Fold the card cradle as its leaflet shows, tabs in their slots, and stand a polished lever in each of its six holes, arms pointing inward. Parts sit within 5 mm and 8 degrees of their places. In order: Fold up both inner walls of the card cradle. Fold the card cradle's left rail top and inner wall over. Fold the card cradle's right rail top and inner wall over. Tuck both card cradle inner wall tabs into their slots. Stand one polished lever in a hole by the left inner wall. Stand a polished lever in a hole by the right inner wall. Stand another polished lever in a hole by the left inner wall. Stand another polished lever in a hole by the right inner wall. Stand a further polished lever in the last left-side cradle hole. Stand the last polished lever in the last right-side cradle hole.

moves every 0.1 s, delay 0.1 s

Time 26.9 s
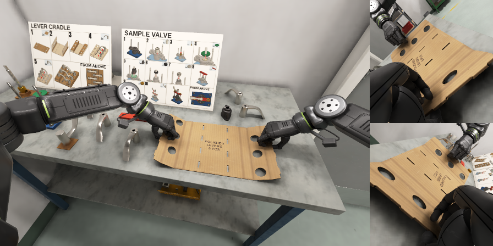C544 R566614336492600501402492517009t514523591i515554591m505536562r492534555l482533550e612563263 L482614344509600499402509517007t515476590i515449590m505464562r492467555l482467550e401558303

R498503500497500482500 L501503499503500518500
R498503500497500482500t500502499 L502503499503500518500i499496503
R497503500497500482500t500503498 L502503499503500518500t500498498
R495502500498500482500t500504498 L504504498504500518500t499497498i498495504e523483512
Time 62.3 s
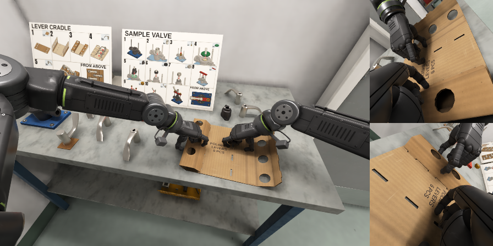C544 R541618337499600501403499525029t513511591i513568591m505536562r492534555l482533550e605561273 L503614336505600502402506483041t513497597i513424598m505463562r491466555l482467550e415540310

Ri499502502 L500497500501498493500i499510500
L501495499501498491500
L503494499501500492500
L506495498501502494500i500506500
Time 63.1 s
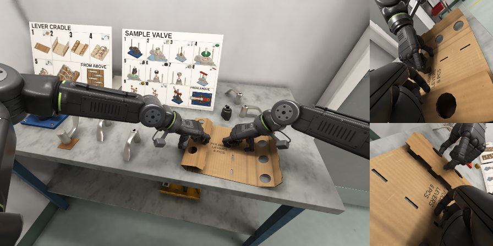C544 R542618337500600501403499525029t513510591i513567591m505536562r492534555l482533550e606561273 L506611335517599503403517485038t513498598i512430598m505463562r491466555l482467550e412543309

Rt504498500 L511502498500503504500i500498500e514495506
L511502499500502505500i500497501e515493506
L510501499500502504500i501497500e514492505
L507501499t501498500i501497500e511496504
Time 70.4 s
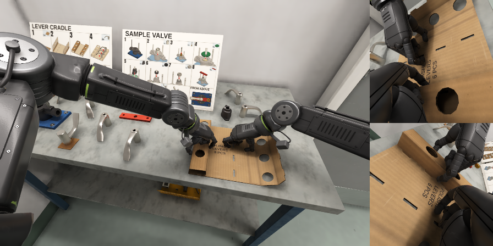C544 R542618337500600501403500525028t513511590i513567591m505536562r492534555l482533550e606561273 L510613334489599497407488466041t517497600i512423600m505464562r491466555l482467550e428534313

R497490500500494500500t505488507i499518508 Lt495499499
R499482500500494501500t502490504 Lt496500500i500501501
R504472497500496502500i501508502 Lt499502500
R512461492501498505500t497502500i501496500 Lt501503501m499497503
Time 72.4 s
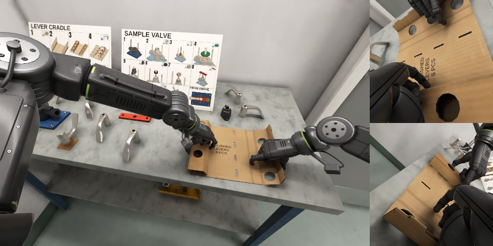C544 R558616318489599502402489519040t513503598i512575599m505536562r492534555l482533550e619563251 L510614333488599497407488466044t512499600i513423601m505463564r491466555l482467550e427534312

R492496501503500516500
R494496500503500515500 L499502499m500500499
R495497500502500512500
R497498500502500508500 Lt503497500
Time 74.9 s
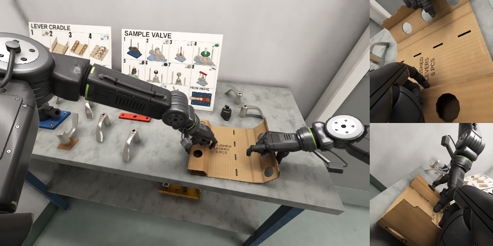C544 R552607319466594506408466517040t513503597i512575599m505536562r492534555l482533550e620565249 L510614333489599497406488467043t512499599i513422600m505464562r491466555l482467550e427534312

R506501498500498500500 Lt501496500i500503501
R504498499500498500500
R499494500
R495490500 Lt500496499m500500501
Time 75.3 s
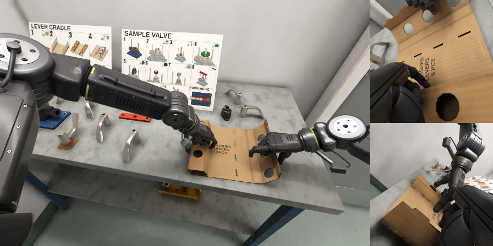C544 R554607319466594506408465515039t513504597i512575599m505536562r492534555l482533550e620565249 L510614333489599497407488466043t512498600i513422600m505463562r491466555l482467550e427535313

R492488500t499501500
R491487501
R490488501
R490489501 Lt500497500
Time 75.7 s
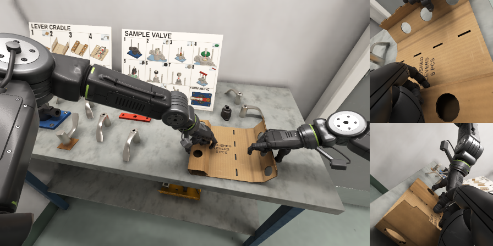C544 R552604319466594506407465515040t513503598i512575599m505536562r492534555l482533550e620564250 L510614333489599497407489466043t512498599i513422600m505463562r491466555l482467550e427535313

hold
Li500504500
Lm500500502
Rr500500501 Lt500496499
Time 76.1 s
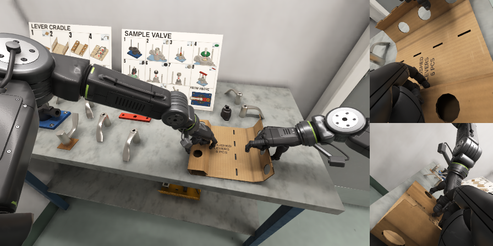C544 R550602319466594505407465515041t513502598i512575599m505536562r492534555l482533550e619564251 L510614333489599497407489466043t512499600i513423600m505464562r491466555l482467550e427535313

R499499500 Lt499496499
hold
Rt499503499
R499499500500498499500t499501502i500502502 Lm500499502
R499498499500495498500 Li499504501
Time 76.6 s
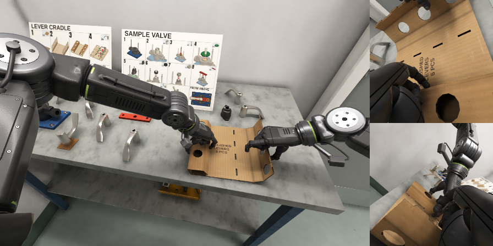C544 R550602320466594505407465515041t513503598i512575599m505536562r492534556l482533550e619564251 L510614333489599497407489466043t511499600i513423600m505464562r491466555l482467550e427535313

R499498498500492497500r500500499
R498497497500490497500t500503501
R497497497500490498500
R495496498500492499500 Li500504500
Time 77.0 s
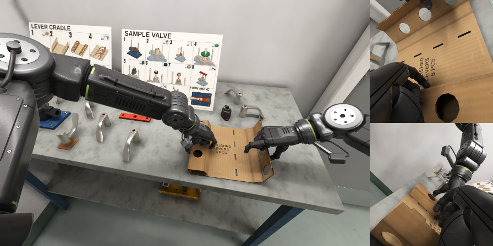C544 R550601319467594503406467508044t512500600i512577600m505536562r492534555l482533550e618564253 L510614333489599497407488466043t511498599i512422601m505464562r491466555l482467550e427535313

R493495499t500503500
R492494500500498500500t500503500
R491495501500501501500 Li500504500
R491495501500502501500t500503499
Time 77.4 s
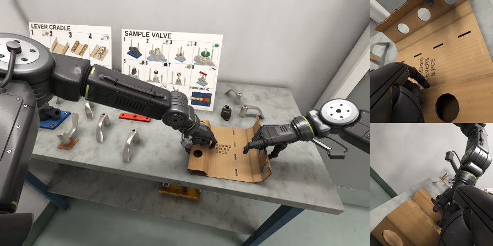C544 R548600319468595501405468502043t512501600i512577600m505536562r492534555l482533550e617563255 L510614333489599497407488466043t511498599i512423600m505464562r491466555l482467550e427535313

R490496502500503502500t501503499
R490496502500504502500 Lt499497500
R491497502 L499504499
Rt500502499
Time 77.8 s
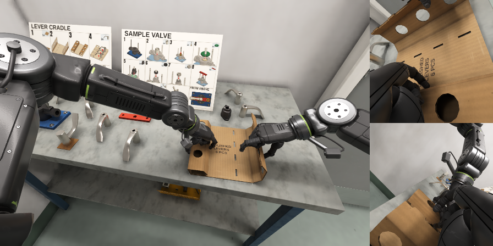C544 R545599319466594502406466504042t513502600i512577600m505536562r492534555l482533550e617564256 L510614333489599497407488466042t511498599i512423600m505464562r491466555l482467550e427535313

R496499500500501500500 L499504499t500497500
hold
hold
Lm499499501
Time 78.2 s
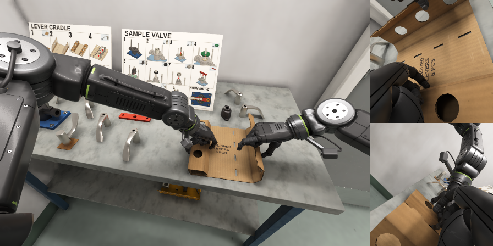C544 R544599319466594502406466506042t513502599i512577600m505536562r492534555l482533550e617564256 L510614333489599497407488466042t510498600i512423600m505464562r491466555l482467550e428534313

hold
R498500501500503499500
R494500504500508497500e501493500
R491501506499513495500 Li500504501
R488501508499516494500t499501500
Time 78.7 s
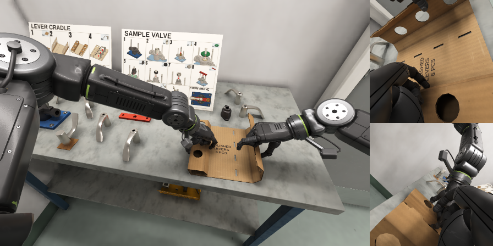C544 R543599320467594503406467509042t513502599i512577600m505536562r492534555l482533550e617563255 L510614333488599497407488466042t510498600i513423600m505463562r491466555l482467550e427534313

R488502509499518493500
R489503510498519493500 Lt500498499m501499501
R490504510498521493500
R490505511498522494500t497501500
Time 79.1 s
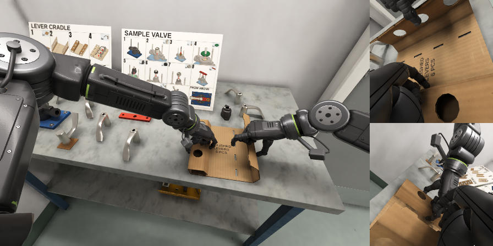C544 R541599323475597507407474528042t514502599i512577600m505536562r492534555l482533550e617559257 L510614333489599497407488466043t510498600i513423601m505463562r491466555l482467550e428534313

R492506511498523495500 Lm500500502
R494505510499524497500t496501500e497482505 Li501504500
R496505508500524499500 Lt502498500
R498504506501524500500
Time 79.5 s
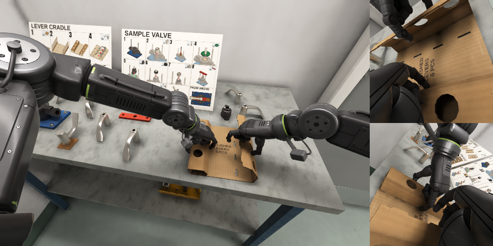C544 R539601327484598509416481551043t513501599i512577600m505536562r492534555l482533550e616554259 L510614333489599497407488466043t510498599i512423601m505463563r491466555l482467550e428535313

R500503505502524502500 Lm500500501
R502503504504524503500
R505502503507522506500t500501500
R508503501509518508500t501501500
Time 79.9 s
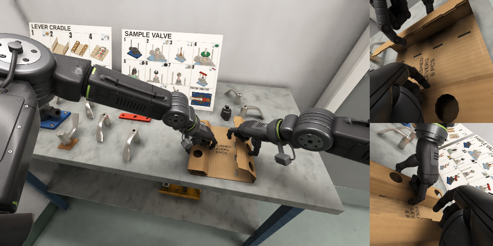C544 R539602329486598515432480571042t511502599i512577600m505536562r492534555l482533550e616552258 L510614333489599497407488466043t510499599i513423600m505463563r491466555l482467550e428535313

R511503500511513509500
R513504499512508509500t502500500
R513505499510503507500t503500500
R513508500505498503500
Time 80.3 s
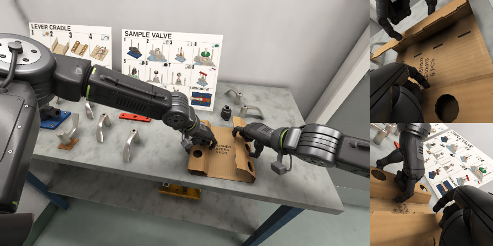C544 R541602329481594528447467578042t510503599i512577600m505536562r492534555l482533550e619557252 L510614333489599497407488466043t510499599i513423600m505464562r491466555l482467550e428535313

R511509503499496499500t503499501
R510511506495495496500t503499501e498483508
R509511507492494494500i500498500e494477514 Le503502501
R509511508491492493500t502499500e491476518 Lt502497500
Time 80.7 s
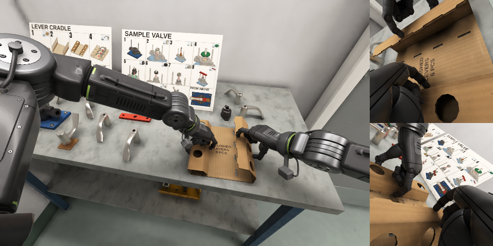C544 R545605330479593529445464576043t513502600i513579600m505536562r492534555l482533550e620557250 L510614333489599497407488466043t510499599i513423600m505464563r491466555l482467550e428535313

R509512509491490493500
R508511510492488493500t499500500i499496500
R507510509494489495500 L499504499499500501500t502498500
Ri498495501
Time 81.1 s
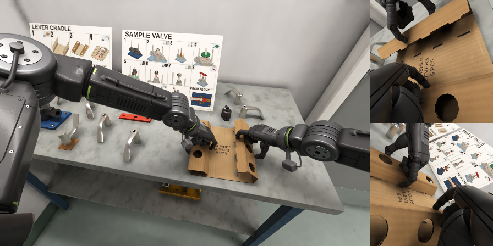C544 R547608332483597519435475572044t514501600i514580600m505536562r492534555l482533550e618550255 L510615333489599497407488466043t510498600i513422600m505463563r491466555l482467550e428535313

R503504503498496498500i498495501
hold
R502502501i498496500 Lm499500500
Ri498496500 Li500505501
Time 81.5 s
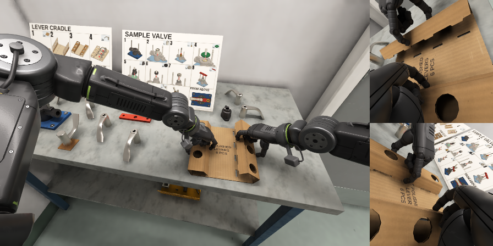C544 R548610333484598515429478567043t513501600i513578600m505536562r492534555l482533550e617550257 L510615333489599497407488467043t511498600i513422600m505463563r491466555l482467550e428535313

hold
hold
hold
R501504501494501494500 Li500506500
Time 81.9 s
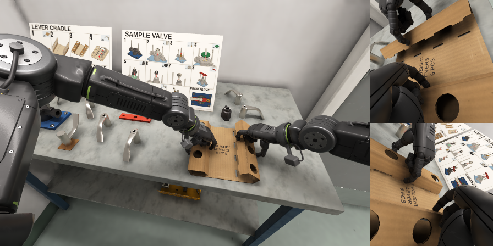C544 R548610333485598515429479567043t513501600i513577600m505536562r492534555l482533550e617550257 L510615333489599497407488466043t511498600i513422600m504463562r491466555l482467550e428535313

R500506502489501489500 Lm501500500
R499508502485501484500e480482527
R498508502484500483500i498497501
R497506502487500487500t500501500 Lt502498499
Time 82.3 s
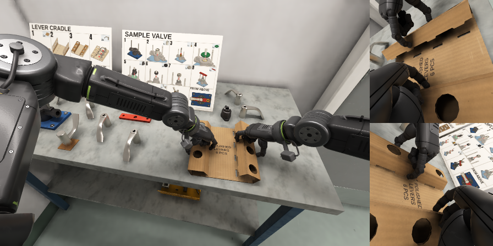C544 R548611333493600506428491569043t512501600i513577600m505536562r492534555l482533550e614547262 L510615333489599497407488467043t511498600i513423600m505463562r491466555l482467550e428535313

R495504502
R493503501
R492502501t501502499 Lt502498500
R493504501499501498500
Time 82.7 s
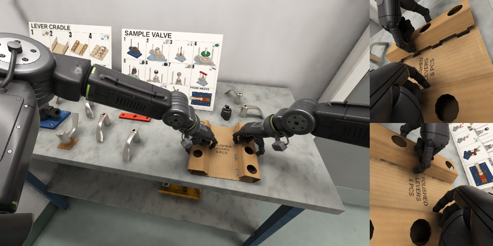C544 R547611334504600495428506569044t511500600i512576601m505536562r492534555l482533550e609543267 L510614333489599497406488467043t511499599i512423600m505463562r491466555l482467550e428535313

R494506501499501498500i500498499 L499503499
R495507501497501497500t503504500 L500503499m500500501
R497508501497500496500t504504500 L502503499
R498505500497500497500i499499500 L503502499i500505501
